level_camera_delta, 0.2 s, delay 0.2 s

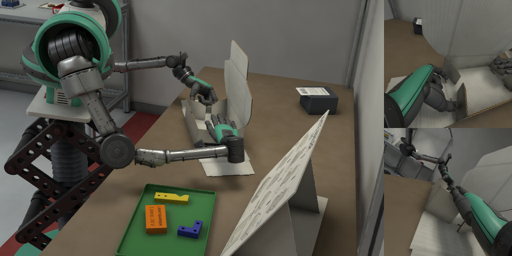R 105 737 1373, -15 81 57, -1 -58 82, 28, tips 49 106 74, 27 143 97, 5 153 102, -18 145 98, -40 122 86. L 75 713 1615, 7 70 -71, -98 -7 -16, 44, tips 15 -6 125, 15 -87 126, 6 -44 71, -10 -41 63, -21 -39 57. Base. Camera 748, 2 44 90, 100 -4 0

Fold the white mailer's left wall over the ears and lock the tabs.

R498515501499501504502t502498502i500500500m500500500r500500500l499501497 L497497544508500499507t500505500i500495500m500500504r500500503l500500502 B500500500
